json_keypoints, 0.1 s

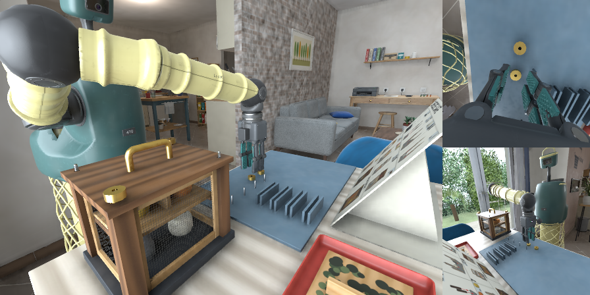R 720 71 65, 1 0 -100, 94 -34 1, 36. Base. Camera 970 -546 328, -49 82 -29, 86 50 -3
{"arm": {"points": [718.8, 70.8, 184.9, 693.9, 80.5, 64.6, 746.5, 61.5, 65.2]}, "base": [0.0, 0.0, 0.000]}

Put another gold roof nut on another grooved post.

{"arm": {"points": [718.5, 68.6, 171.7, 693.6, 78.2, 51.4, 746.1, 59.2, 52.0]}, "base": [0.0, 0.2, 0.000]}
